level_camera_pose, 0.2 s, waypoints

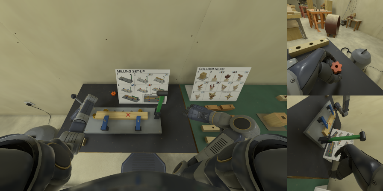R 271 514 238, 15 82 56, -96 0 26, 36, tips 15 11 124, 15 82 126, 6 43 74, -10 40 66, -21 39 59. L -543 716 306, -61 77 21, 33 -1 95, 33, tips 15 -13 124, 15 -79 126, 6 -44 74, -10 -40 66, -21 -39 60. Base. Head 0 54. Camera 716, 0 81 58, 100 0 0
R568629309515582556404500526036t500500500i500500500m500500500r500500500l500500500 L364679326439577521533499595033t500500500i500500500m500500500r500500500l500500500 B500500500 E500500

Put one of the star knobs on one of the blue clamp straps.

R568628309515582556404500526036 L364680326439577521533499594028t500497500i500505500
